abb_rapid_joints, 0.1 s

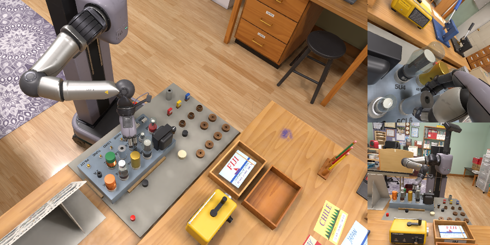R joints 142 99 33 128 -135 -88 88, 401 -376 123, 0 1 -100, 58 -82 -1, 23, tips 13 21 104, 20 57 105, 5 57 105, -8 36 47. Torso joints 686. Base. Camera 733 -843 1089, -17 54 -82, 89 44 11
MoveAbsJ [142.2,98.7,33.3,127.6,-135.0,-88.2,88.0], vmax, fine, tool0;
g_MoveTo 22.8;
Set_thumb [12.7,21.2,104.3];
Set_index [19.8,56.7,105.1];
Set_middle [5.4,56.5,104.8];
Set_ring [-8.3,35.8,47.1];
Set_torso [685.8];
Set_base [0.0,0.0,0.0];

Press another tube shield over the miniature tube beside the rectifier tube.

MoveAbsJ [142.0,98.9,33.1,127.6,-135.3,-87.9,88.0], vmax, fine, tool0;
g_MoveTo 8.2;
Set_thumb [13.7,31.0,101.4];
Set_index [19.1,51.8,103.3];
Set_middle [5.3,51.7,103.3];
Set_ring [-8.3,35.8,47.0];
